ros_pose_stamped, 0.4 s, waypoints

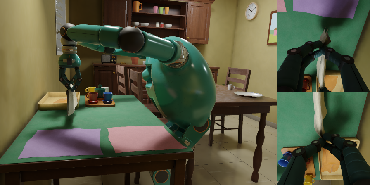R 569 111 946, 1 -2 -100, 100 10 1, 0, tips 0 -4 145, 12 7 147, -12 4 147. L 547 286 943, 0 1 -100, 100 9 0, 0, tips 0 0 144, 12 -11 146, -12 -10 146. Base. Camera 404 1293 1105, -15 -97 -17, -99 15 4
right_pose: {position: {x: 0.5689, y: 0.1109, z: 0.9461}, orientation: {x: 0.671, y: 0.741, z: -0.003, w: 0.008}}
right_gripper: {position: 0.0000}
right_thumb: {thumb_x: 0.0000, thumb_y: -0.0039, thumb_z: 0.1454}
right_index: {index_x: 0.0115, index_y: 0.0065, index_z: 0.1473}
right_middle: {middle_x: -0.0115, middle_y: 0.0037, middle_z: 0.1468}
left_pose: {position: {x: 0.5473, y: 0.2856, z: 0.9430}, orientation: {x: -0.675, y: -0.738, z: -0.004, w: 0.001}}
left_gripper: {position: 0.0000}
left_thumb: {thumb_x: 0.0000, thumb_y: 0.0001, thumb_z: 0.1445}
left_index: {index_x: 0.0115, index_y: -0.0111, index_z: 0.1461}
left_middle: {middle_x: -0.0115, middle_y: -0.0099, middle_z: 0.1464}
base: {forward: 0.0000, left: 0.0000, turn_left: 0.000}

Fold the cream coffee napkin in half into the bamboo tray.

right_pose: {position: {x: 0.5697, y: 0.1090, z: 0.9464}, orientation: {x: 0.673, y: 0.740, z: -0.002, w: 0.009}}
right_thumb: {thumb_x: 0.0000, thumb_y: 0.0209, thumb_z: 0.1303}
right_index: {index_x: 0.0115, index_y: -0.0137, index_z: 0.1364}
right_middle: {middle_x: -0.0115, middle_y: -0.0157, middle_z: 0.1362}
left_pose: {position: {x: 0.5485, y: 0.2844, z: 0.9434}, orientation: {x: -0.675, y: -0.738, z: -0.004, w: 0.001}}
left_thumb: {thumb_x: 0.0000, thumb_y: -0.0218, thumb_z: 0.1307}
left_index: {index_x: 0.0115, index_y: 0.0068, index_z: 0.1376}
left_middle: {middle_x: -0.0115, middle_y: 0.0088, middle_z: 0.1373}
